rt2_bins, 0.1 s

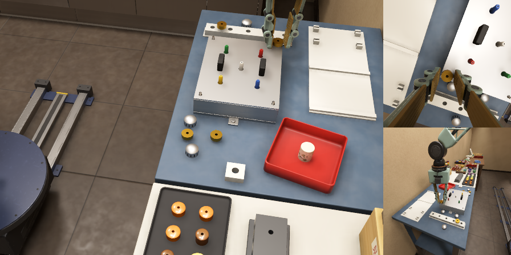R 988 176 78, 0 0 -100, -98 -22 0, 35. Camera 916 -806 782, -10 66 -74, 99 17 1

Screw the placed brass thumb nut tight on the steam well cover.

0 128 128 128 128 128 135 235
